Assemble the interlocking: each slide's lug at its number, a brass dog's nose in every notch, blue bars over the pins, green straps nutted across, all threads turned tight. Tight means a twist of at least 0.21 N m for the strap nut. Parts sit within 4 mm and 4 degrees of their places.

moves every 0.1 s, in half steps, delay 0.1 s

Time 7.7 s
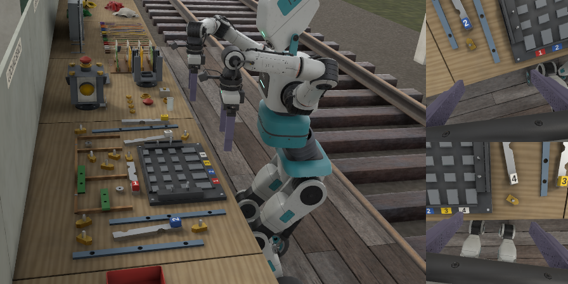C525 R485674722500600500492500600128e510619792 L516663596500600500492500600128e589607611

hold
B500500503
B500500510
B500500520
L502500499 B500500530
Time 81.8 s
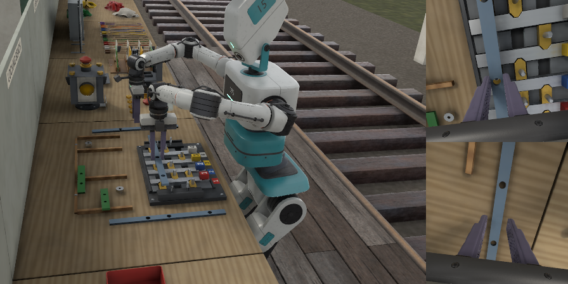C525 R424721750499600500471499596038e479648801 L457715655500600500597500524024e498632593

R500540504497500499500 L499510498
R499548503 L499518498
R500542500 L500522500
R502528499 L501524502
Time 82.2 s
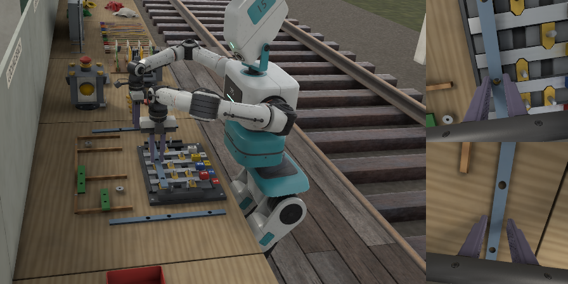C525 R424729751500600499471501596038e479650801 L457719654500600500597500524024e498634593

R500514500 L500522500
R500506500 L500516500
L500510500
hold
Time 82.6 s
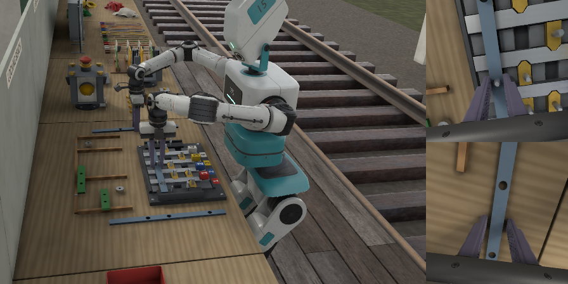C525 R424732751500600499471501596038e479651801 L457724654500600500597500524024e497637593

hold
R500500500500500500462 L502502499499500498510
L502502499499500498509
hold
hold
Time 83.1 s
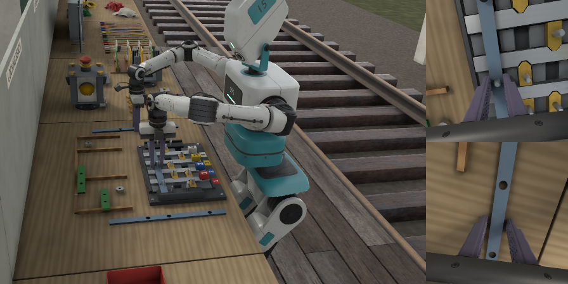C525 R424732751500600499471501596023e479651801 L457724654500600500597500524024e497637593

hold
hold
L500496500
L501476497500502500500
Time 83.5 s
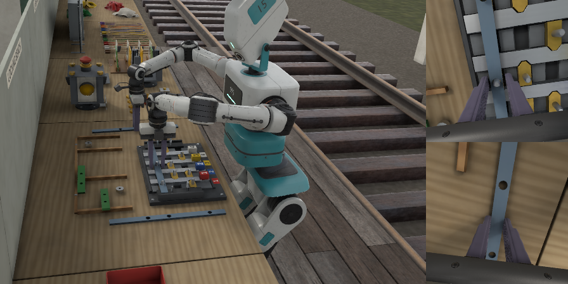C525 R424732751500600499471501596024e479651801 L457724654501600500597499524033e496637593

L502452490500508500505e513472491
L509442464500526500500e528468468
L516446434500546500500e543478442
L523464408500558500500
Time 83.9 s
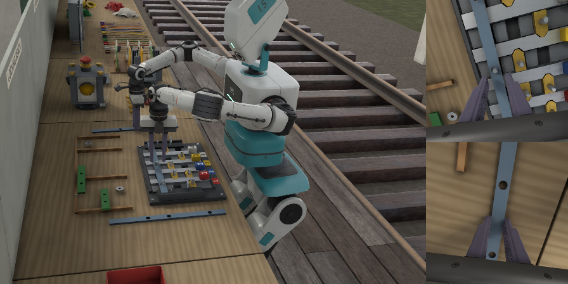C525 R424732751500600499471501596024e479651801 L459713646500600500600500505033e502632586

L525484395500562500500
L527496390500564500500
L526500388497566499500e570516431
L526500388497566499500e571512441
